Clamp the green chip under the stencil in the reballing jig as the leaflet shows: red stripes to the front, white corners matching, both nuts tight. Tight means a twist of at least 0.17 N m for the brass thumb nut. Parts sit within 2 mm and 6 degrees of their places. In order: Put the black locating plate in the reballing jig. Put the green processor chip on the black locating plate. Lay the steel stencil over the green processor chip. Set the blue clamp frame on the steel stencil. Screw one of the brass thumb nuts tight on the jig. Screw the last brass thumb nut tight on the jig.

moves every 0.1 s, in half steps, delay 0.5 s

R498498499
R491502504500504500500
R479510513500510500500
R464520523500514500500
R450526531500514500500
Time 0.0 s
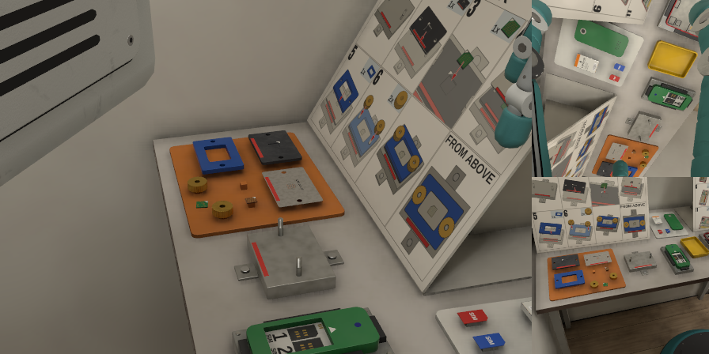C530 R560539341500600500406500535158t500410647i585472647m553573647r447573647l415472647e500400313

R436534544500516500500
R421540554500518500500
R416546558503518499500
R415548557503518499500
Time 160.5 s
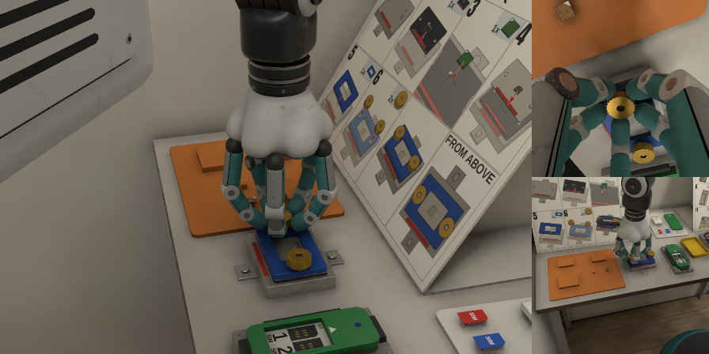C530 R505594396500600500566500424026t500478646i521494646m513517646r488517645l480494645e491435366

R499498497500398500500i500499500
R499498497500398500500
R499498497500398500500l500499500
R501498498500398500500
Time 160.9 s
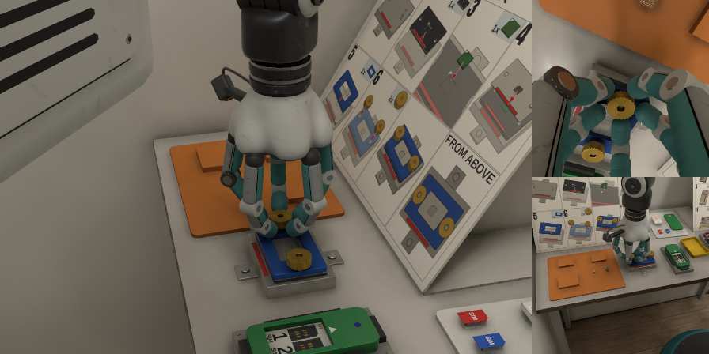C530 R505595396500600500600500493028t500477647i522493647m513518646r487518646l479493646e491435366

R501498498500398500500
R501498498500398500500
R501498498500398500500
R501498498500398500500
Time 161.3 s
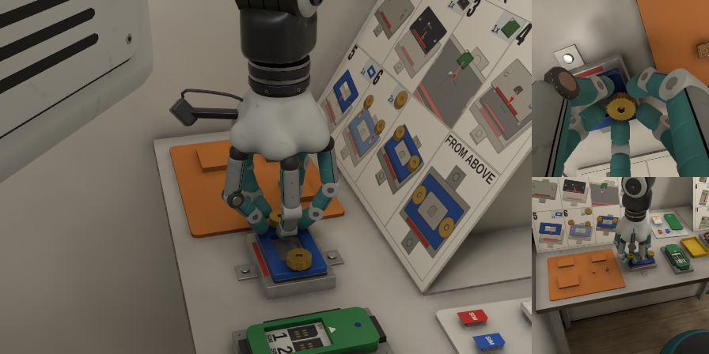C530 R505594396500600500576500565029t500477647i522493647m513518646r487518647l479493646e491435366

R501498498500396500500
R501500498500396500500
R501500498500398500500
R499498497500398500500
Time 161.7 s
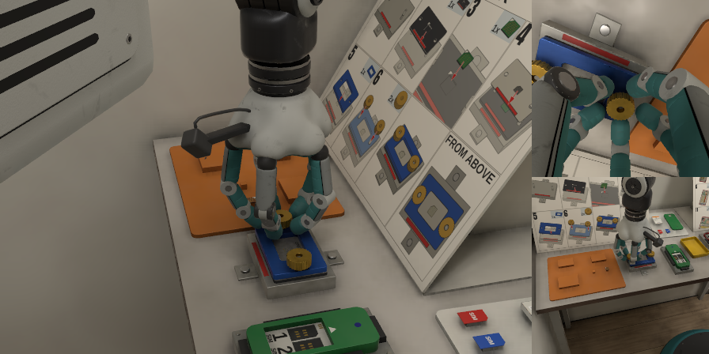C530 R505594396500600500518500598029t500477647i522493647m513518646r487518647l479493646e491435366

R499498497500398500500
R499498497500398500500
R501498498500398500500
R501498498500398500500
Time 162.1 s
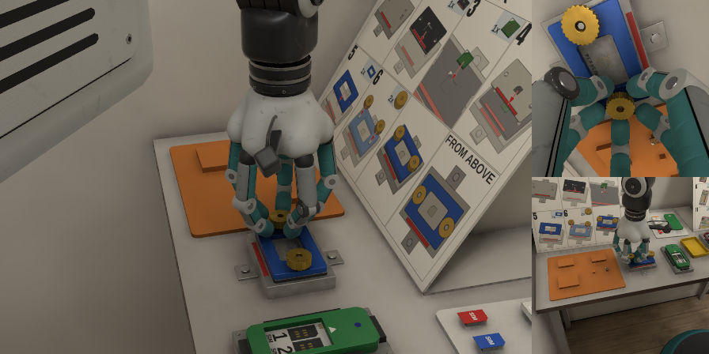C530 R505595396500600500436500577029t500477647i522493647m513518646r487518647l479493646e491435366

R501498498500398500500
R501498498500398500500
R501498498502398501500
R499498497502406501500
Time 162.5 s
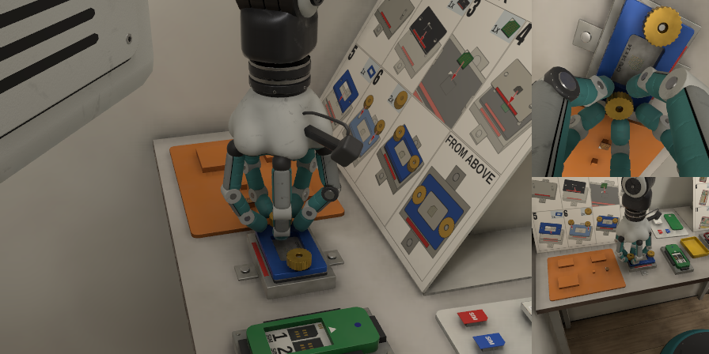C530 R505594396500600500400500509029t500477647i522493647m513518646r487518647l479493646e491435366

R499500497500444500500
hold
R501498498
hold
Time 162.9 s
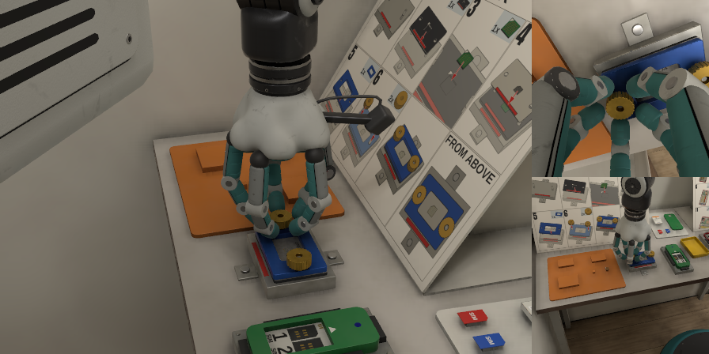C530 R505594396500600500422500437029t500477647i522493647m513518646r487518647l479493646e492435366

hold
Rt500501500r500499500
Rt500504500i497501500m498497500r503497500l503502500
R501498498500502500500t500506500i495502500m497496500r503496500l504502500
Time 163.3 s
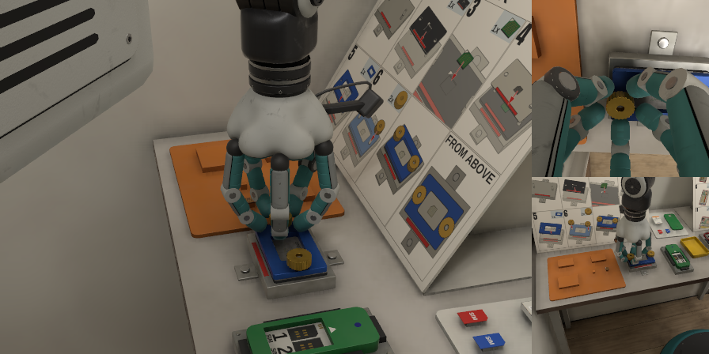C530 R505594396500600500440500420029t500477647i522493647m513518646r487518647l479493646e491435366

R501498498500506500500t500506500r503496500l504502500
R499498497500516500500t500501500i495502500m497496500r503495500l505501500
R499500497500550500500t500503498i497501498m498497498r502497498l503501498
R499500497500584500500t500509495i490504494m494492494r506491493l510503494
R501500498500600500500t500514493i484506490m490487491r509486490l515505491
R501498498500602500500t500515492i482507489m489486490r510485489l517505490
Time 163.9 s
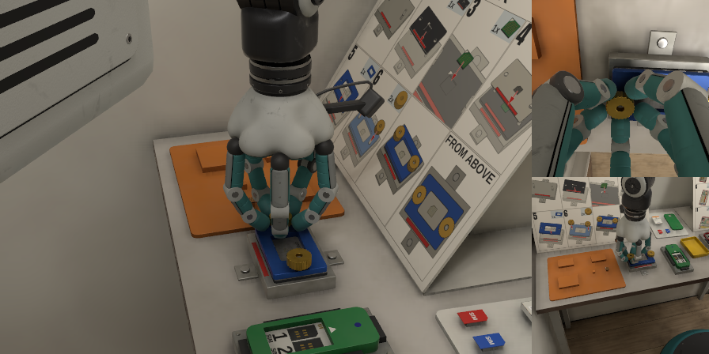C530 R505594396500600500438500421022t500481647i518494647m511516647r489516647l481494647e491435366

R499498497500602500500r510485490
R499498497500602500500i484507490
R499496497500602500500
R499498497500604500500
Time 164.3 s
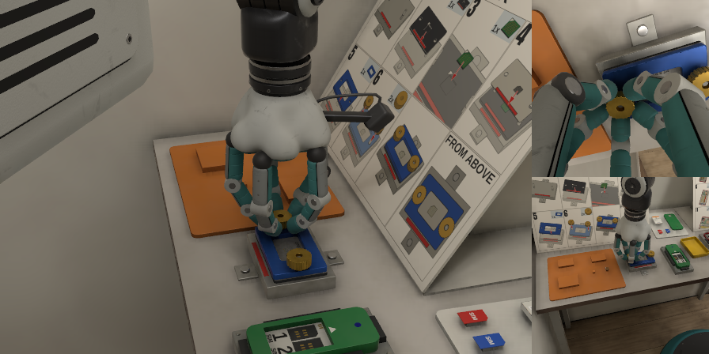C530 R505595396500600500407500464019t500482647i517494646m510514646r490514646l483495646e491436366

R499498497500604500500
R499496497500602500500
R499496497500602500500
R499498497500602500500
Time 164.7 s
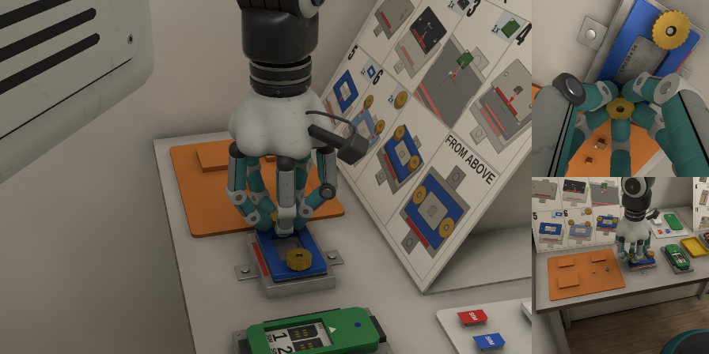C530 R505595396500600500408500540019t500483647i517494646m510514646r490514646l483495646e491435366

R499496497500602500500
R499496497500602500500t500513493m491485491l517504491
R499498497500604500500
R499496497502604501500
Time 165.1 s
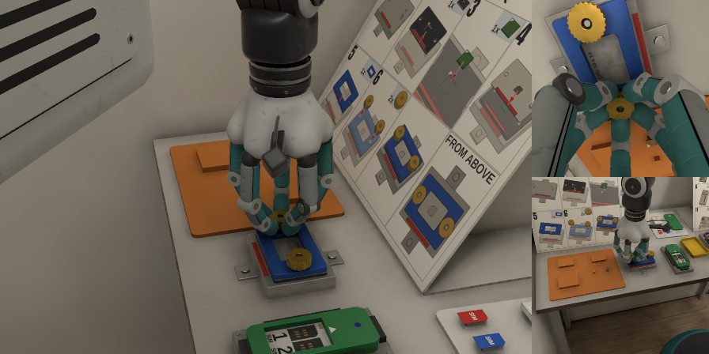C530 R505595396500600500463500593019t500483647i517494646m510515646r490514646l483495646e491435366

R499496497502602501500
R499498497500602500500
R501496498500602500500
R501496498500602500500
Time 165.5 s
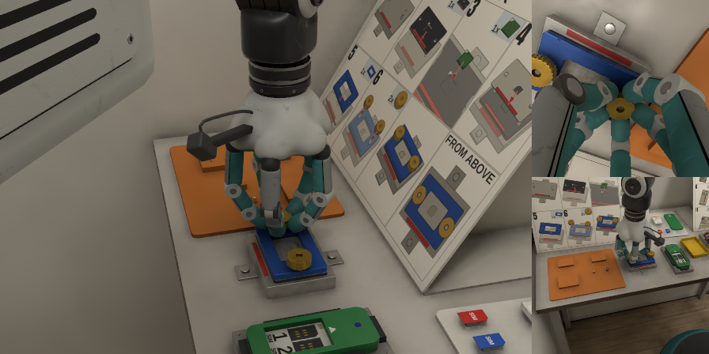C530 R505595396500600500540500592019t500483647i517494646m510515646r490514646l483495646e491435366

R501498498500602500500
R499496497502604501500
R499496497502604501500m490485489r509484489l517504490
R501496498500602500500
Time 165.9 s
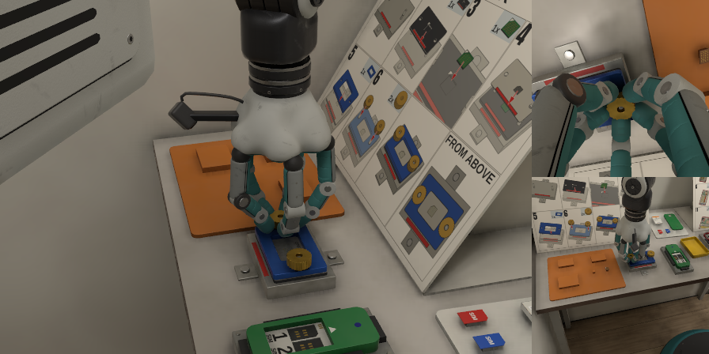C530 R505595396500600500593500538019t500483646i517494646m510515646r490515646l483495646e491435366

R501496498500602500500
R499496497500602500500
R499496497500602500500
R501496498500602500500
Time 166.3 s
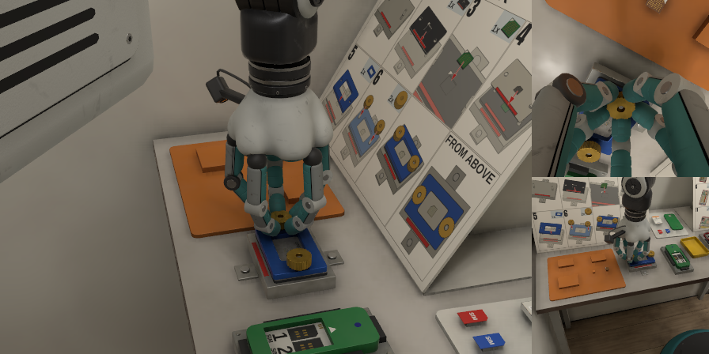C530 R505595396500600500592500461019t500483646i517494646m510515646r490515646l484495646e491435366

R501496498500604500500
R499496497500594500500
R499496497500554500500
R499496497500518500500
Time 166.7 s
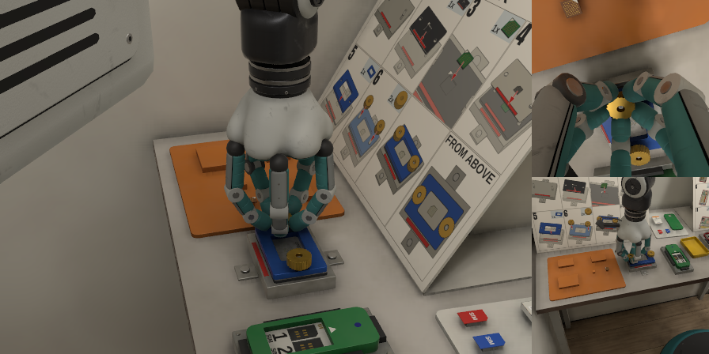C530 R505595396500600500548500412019t500483647i517494646m510514646r490514646l484495646e491435366

Rm491485490r508484490
hold
Rt500509495i489505493m493489493r506489493l512504493
R499496497500498500500t500503498i497502498m498497498r502497498l504501498
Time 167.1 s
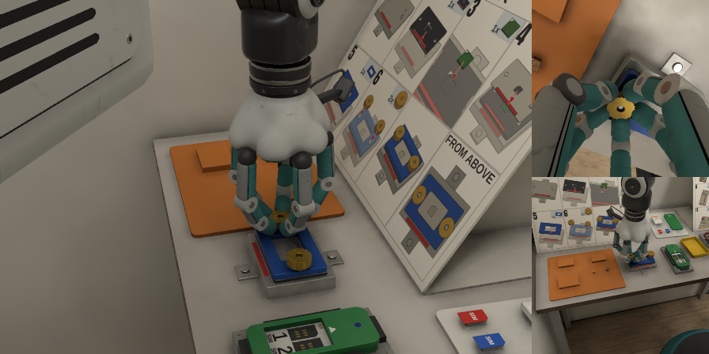C530 R505595396500600500477500403019t500483647i517494646m510514646r490514646l484494646e491436366

R501496498500496500500t500499500i501500500m500501500r500501500l499500500
R501496498500494500500
R501496498500482500500m500501500r500501500
R499498497500446500500t500500499i500500499m501500499r500501499l500500499
R499498497500414500500t500497499i503499499m502502499r498502499l497499499
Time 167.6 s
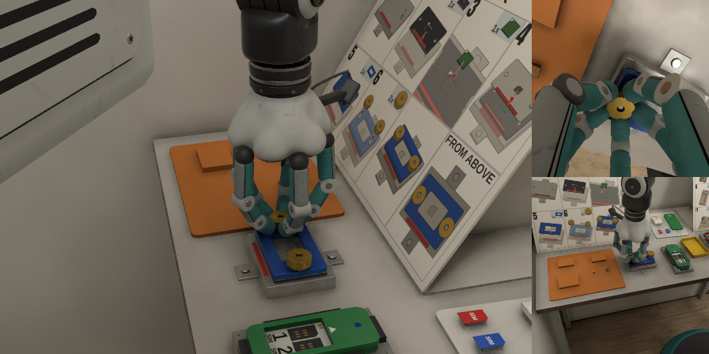C530 R505595396500600500476500403019t500482647i517494646m510514646r490514646l483495646e491435366

R501498498502400501500r498502500
R501498498502398501500l498499500
R501498498500398500500i501500501
R501498498500396500500i500500501m500500501l499500501
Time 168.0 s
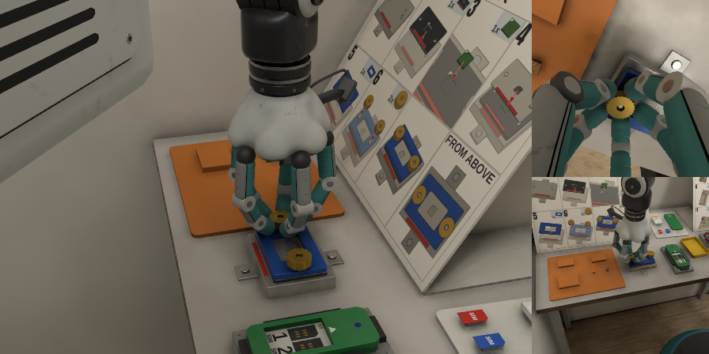C530 R505594396500600500489500401023t500481647i519494646m511517647r489516647l482494647e491435366

R501500498500396500500
R502500497500398500500
R501498498500398500500
R499498497500398500500m501500500
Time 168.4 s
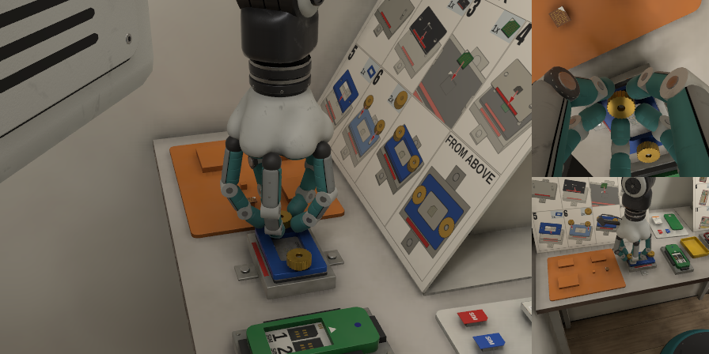C530 R505594396500600500560500420028t500478646i522493646m513518646r487518646l479493646e491435366

R499498497500398500500
R501498498502398501500
R501498498502398501500
R501498498500398500500
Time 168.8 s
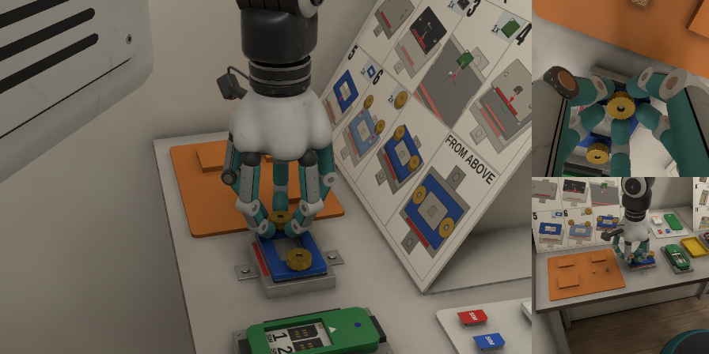C530 R505595396500600500599500485028t500478646i522493646m513518647r487518646l478493647e491435366

R501498498500398500500
R501498498500398500500
R499498497500398500500
R499498497500396500500
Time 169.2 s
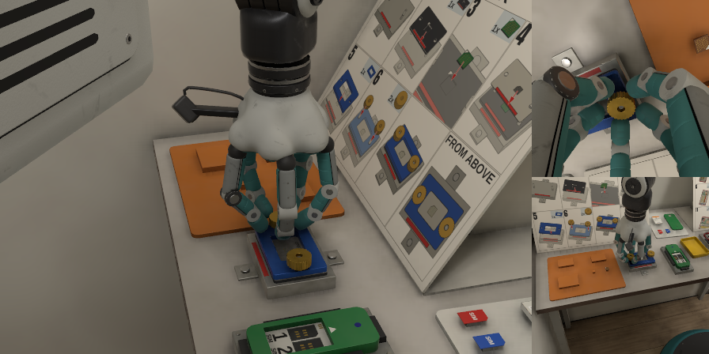C530 R505594396500600500581500559028t500478646i522493646m514518647r487518646l478493647e492435366

R501498498500396500500
R501500498500398500500
R501500498501398498500
R499498497501398498500
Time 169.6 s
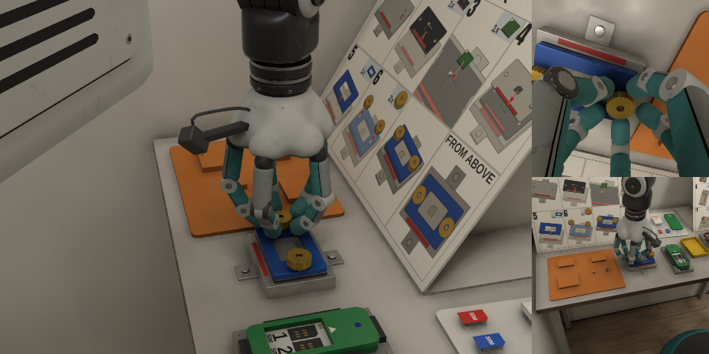C530 R505594396500600500526500597028t500478646i522493646m514518647r487518646l478493647e492435366

R499498497500398500500
R501498498500398500500
R501498498500398500500
R501498498500398500500
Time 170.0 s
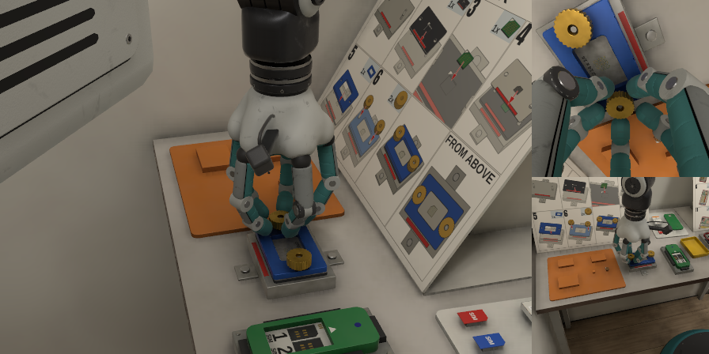C530 R505595396500600500442500581028t500478646i522493646m514518647r487518646l478493647e491435366

R501498498500398500500
R501498498500398500500
R499498497500398500500
R499498497500410500500
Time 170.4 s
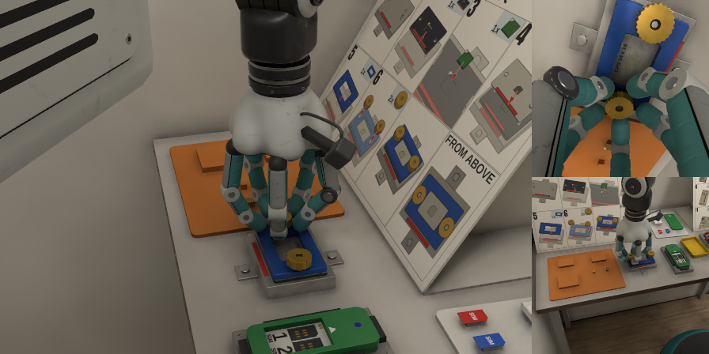C530 R505594396500600500401500517028t500478646i522493646m514518647r487518646l478493647e491435366

R501498498502448501500
hold
hold
Rm499500500l501500500
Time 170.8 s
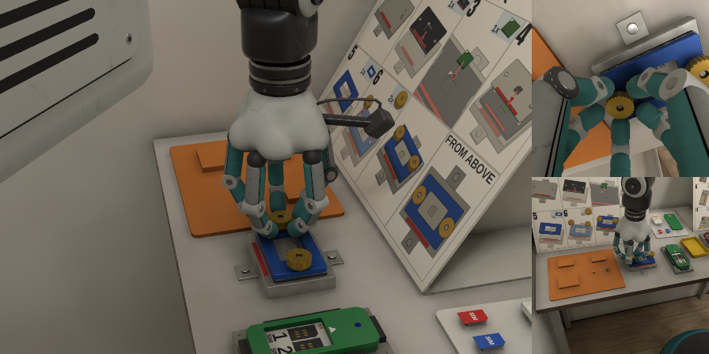C530 R505594396500600500418500443028t500478646i522493646m514518647r487518646l478493647e491435366

R499500497500504500500t500503500i496501500m497497500r502497500l504501500
R499500497500506500500t500504500m497496500l505501500
R501498498500516500500i495502500m497496500r503496500l505502500
R501498498500550500500t500499500i495502500m497496500r503496500l505502500
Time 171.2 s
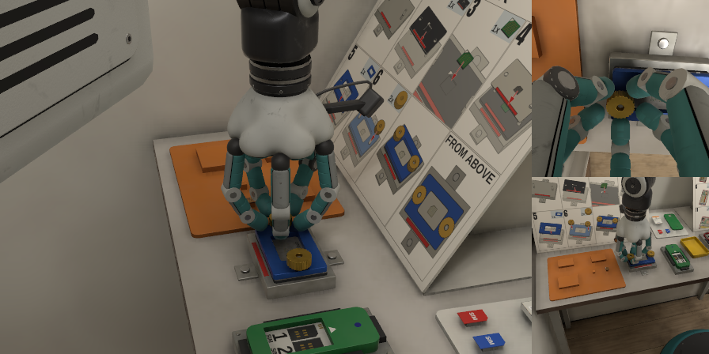C530 R505594396500600500441500419028t500478646i522493646m514518647r487518646l478493647e492435366

R501498498500584500500t500501500i499501499m499499499r500499500l502500499
R501498498500578500500t500506497i491503494m494492494r505493495l510502494
R501500498500554500500t500512494i484506490m490486490r509486490l517505489
R501498498500540500500t500515492i479507487m487482487r512483487l522506486
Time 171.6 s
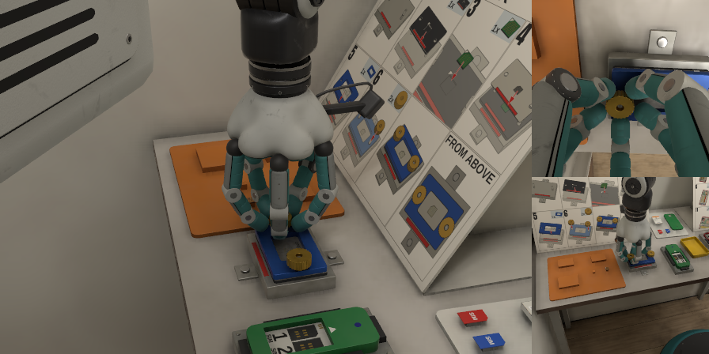C530 R505595396500600500439500421024t500480646i519494647m512516647r488516646l481494647e492435366

R501496498500534500500i480508488m488483488
R501496498500534500500t500513493i481508488l521504488
R501496498500534500500
R501496498500534500500
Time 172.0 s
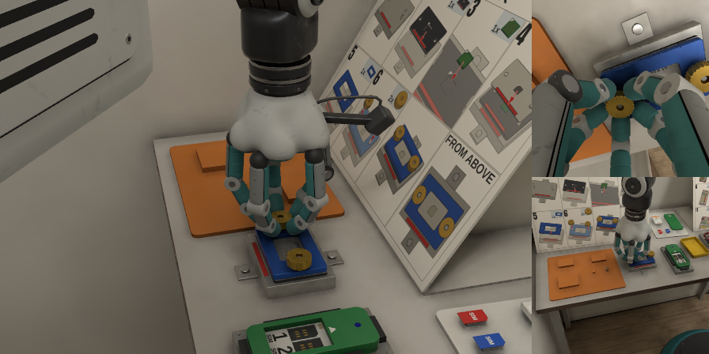C530 R505595396500600500407500463020t500481646i517494646m510514646r490514646l482495647e492435366

R501496498500534500500
R501496498500534500500
R499496497500534500500
R501498498500492500500
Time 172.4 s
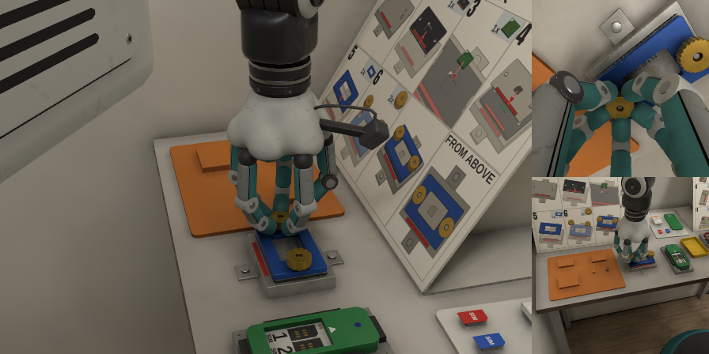C530 R505595396500600500401500486018t500482646i516493646m510514646r491514646l483496646e491435366

hold
hold
hold
hold
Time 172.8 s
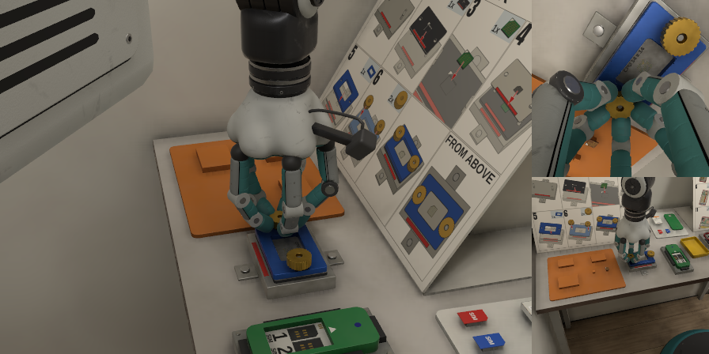C530 R505595396500600500401500515018t500482646i516493646m510514646r491514646l483496646e491436366

R501498498500516500500
R501498498502536501500
R501498498502562501500
R501498498500586500500
R501498498500596500500i482509488r510484489l521503488
